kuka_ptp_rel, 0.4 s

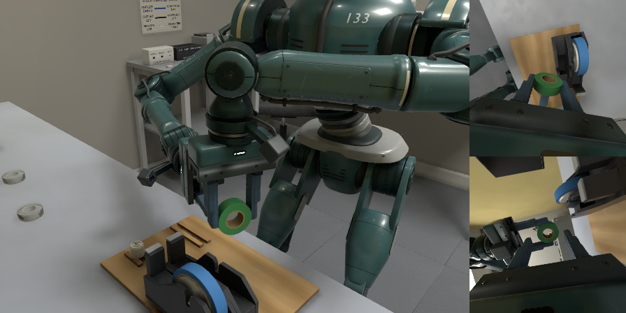R joints 48 41 -71 106 -106 2 -105, 505 12 159, 49 87 -7, -4 -5 -100, 62. L joints 89 18 -86 76 -91 93 -62, 526 61 161, -1 -1 -100, 86 -50 0, 49. Torso joints 330. Base. Camera 902 349 466, -73 -55 -41, -60 80 0

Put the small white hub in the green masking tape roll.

R: PTP_REL {A1 9.04, A2 2.62, A3 7.65, A4 2.30, A5 -1.11, A6 37.73, A7 11.97}
R: GRIP(30.3)
L: GRIP(39.3)
